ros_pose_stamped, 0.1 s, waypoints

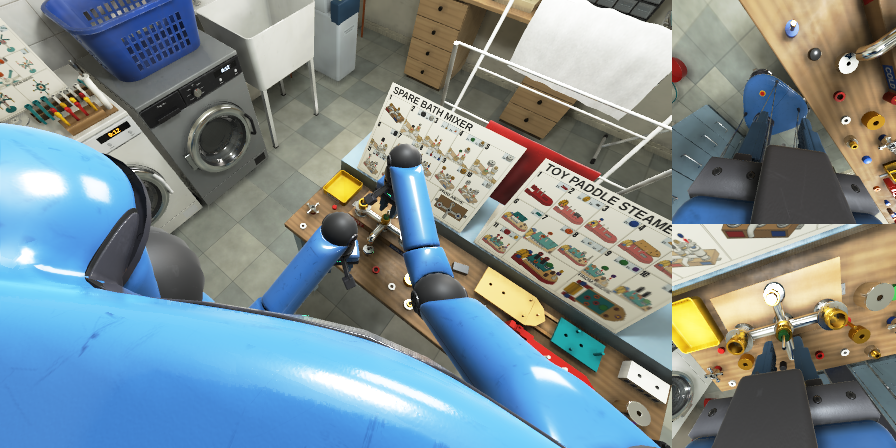R 557 48 142, 0 -1 -100, -38 -92 1, 28. L 335 121 130, 0 0 -100, 45 -89 0, 44. Base. Camera 90 25 868, 44 18 -88, 39 -92 0
right_pose: {position: {x: 0.5571, y: 0.0481, z: 0.1419}, orientation: {x: 0.981, y: -0.194, z: 0.001, w: 0.003}}
right_gripper: {position: 0.0275}
left_pose: {position: {x: 0.3348, y: 0.1205, z: 0.1301}, orientation: {x: -0.973, y: -0.231, z: 0.001, w: 0.000}}
left_gripper: {position: 0.0443}
base: {forward: 0.0000, left: 0.0000, turn_left: 0.000}

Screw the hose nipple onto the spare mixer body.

right_pose: {position: {x: 0.5544, y: 0.0416, z: 0.1562}, orientation: {x: 0.981, y: -0.194, z: 0.000, w: 0.003}}
left_pose: {position: {x: 0.3350, y: 0.1204, z: 0.1303}, orientation: {x: -0.973, y: -0.230, z: -0.001, w: 0.002}}
base: {forward: -0.0001, left: 0.0000, turn_left: 0.000}
